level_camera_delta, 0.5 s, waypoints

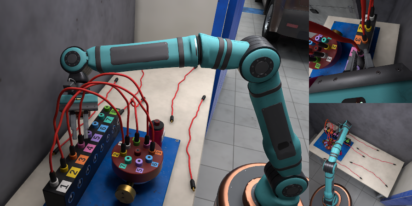R -182 554 620, 13 74 -66, -98 -1 -20, 21. Base. Camera 704, 4 56 83, 100 -7 0

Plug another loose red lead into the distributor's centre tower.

R524465611508518501500 B500500500
